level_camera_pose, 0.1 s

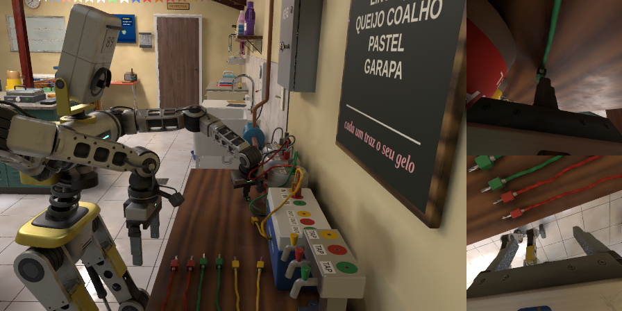R -195 451 754, 0 100 0, -11 0 -99, 110. L 56 520 1257, -4 85 53, -96 11 -25, 0. Base. Camera 553, 1 28 96, 100 -2 0
R451613439500600500489500401110 L514630564496585553404511475000 B500500500

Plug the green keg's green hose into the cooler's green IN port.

hold
